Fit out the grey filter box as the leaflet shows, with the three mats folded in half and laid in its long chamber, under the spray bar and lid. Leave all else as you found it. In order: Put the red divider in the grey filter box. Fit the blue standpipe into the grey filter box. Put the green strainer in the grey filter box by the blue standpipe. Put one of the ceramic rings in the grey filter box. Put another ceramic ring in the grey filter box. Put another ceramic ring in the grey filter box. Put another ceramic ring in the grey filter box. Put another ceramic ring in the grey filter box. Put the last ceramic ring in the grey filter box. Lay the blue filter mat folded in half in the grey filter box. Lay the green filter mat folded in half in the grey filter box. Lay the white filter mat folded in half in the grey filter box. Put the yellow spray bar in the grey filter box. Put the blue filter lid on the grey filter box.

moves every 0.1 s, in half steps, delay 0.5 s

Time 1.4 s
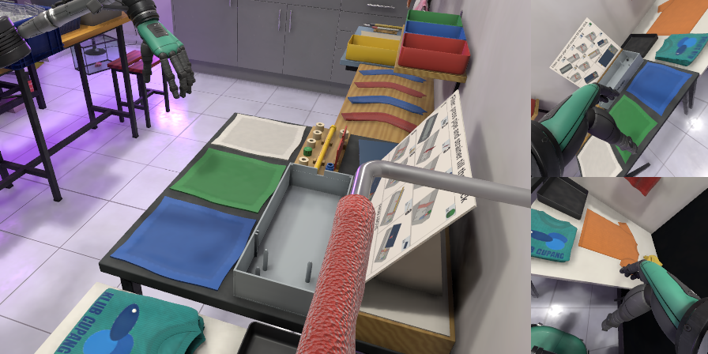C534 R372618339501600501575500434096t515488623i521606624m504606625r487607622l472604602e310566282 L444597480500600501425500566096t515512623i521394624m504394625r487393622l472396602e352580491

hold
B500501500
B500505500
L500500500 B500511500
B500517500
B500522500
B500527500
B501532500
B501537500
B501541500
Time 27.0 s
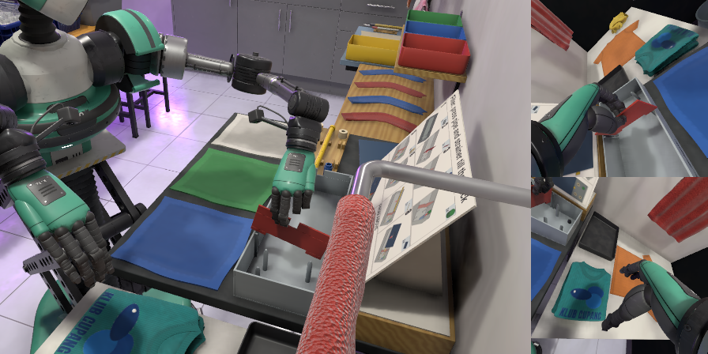C534 R434617365500600500583500445096t515488623i521606624m504606625r487607622l472604602e331579357 L515636412502600494527505596000t515459624i524446625m506445625r490457556l478458551e495601514

L498498500498500496500
L498496500497500494500
L498494502497500490500
L498492502495500487500
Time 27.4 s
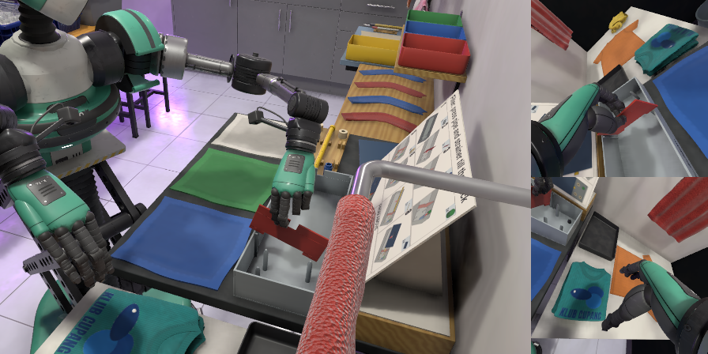C534 R434617365500600500583500445096t515488623i521606624m504606625r487607622l472604602e331579357 L515636412502600494527505596000t515459624i524446626m506445625r490457556l478458551e495601514

L498490500495500485500
L498490500495500485500
L496490500495500485500
L496492502495498487500
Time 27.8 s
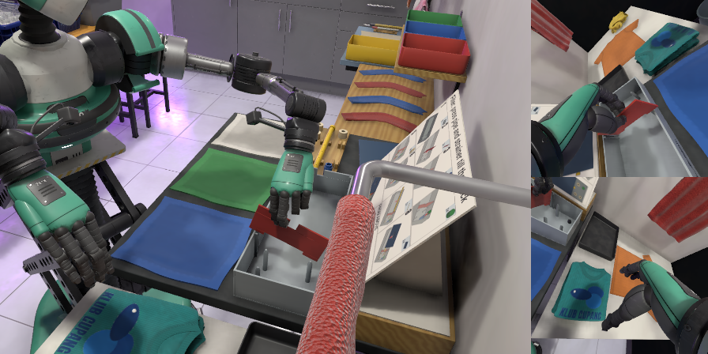C534 R434617365500600500583500445096t515488623i521606624m504606625r487607622l472604602e331579357 L515636412504600493528505596000t515459624i524446626m506444625r490457556l478458551e495601515

L498492502497498490500
L498494500497500492500
L500496500
hold
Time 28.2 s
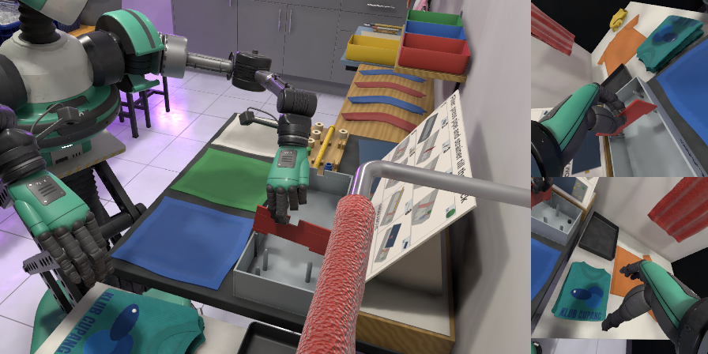C534 R434617365500600500583500445096t515488623i521606624m504606625r487607622l472604602e331579357 L515634412514599490528505596000t515459624i524445626m506445625r490457556l478458551e495601517

hold
hold
hold
L500500500500502500500
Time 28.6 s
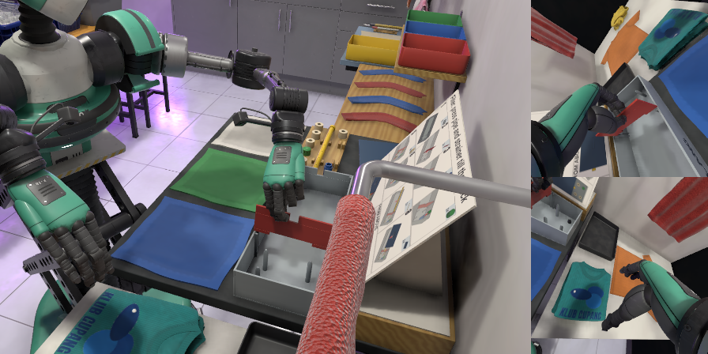C534 R434617365500600500583500445096t515488623i521606624m504606625r487607622l472604602e331579357 L514633412521597488528506596000t515459624i524445626m506445625r490457556l478458551e495600520

hold
L500500500500504502500
hold
L498498500i498509496
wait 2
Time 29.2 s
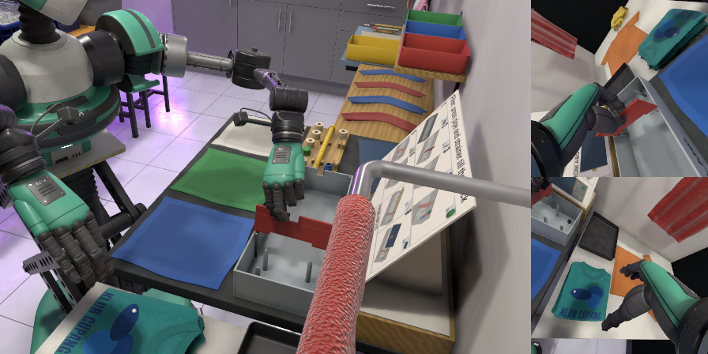C534 R433617365500600500583500445096t515488623i521606624m504606625r487607622l472604602e331579357 L514633412521597488529506596000t515459624i524445626m506445625r490457556l478458551e495600520

hold
hold
L500500500498502502500
L500498502498504502500
